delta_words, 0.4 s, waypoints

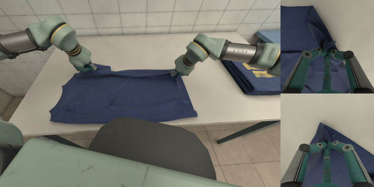R 203 439 454, -3 90 43, 5 43 -90, 3, tips 0 -11 144, 8 3 143, -8 3 143. L -260 397 444, -3 93 36, -6 -36 93, 2, tips 0 9 144, 7 -5 143, -8 -5 143. Base. Head 11 54. Camera 490, 0 82 58, 100 0 0

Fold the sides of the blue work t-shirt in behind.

R right 2 down 4 near 24 tipaway 1 open 5t500516490i479489485m522489484 L right 3 down 23 near 38 tipaway 2 open 10t500483489i479513484m521512484 B500500500
